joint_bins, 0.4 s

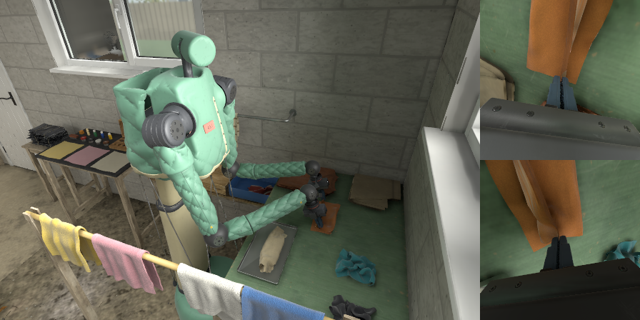R joints 13 0 -46 92 -6 -86 -44, 643 150 842, 37 1 -93, 93 0 37, 2. L joints -7 8 9 109 12 -81 -95, 617 379 842, 38 0 -93, -93 0 -38, 3. Torso joints 944. Base. Camera 765 -1029 1974, -37 77 -53, 92 40 -6

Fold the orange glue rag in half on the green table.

127 128 127 124 127 133 129 8 126 127 128 125 128 133 127 9 128 128 128 128
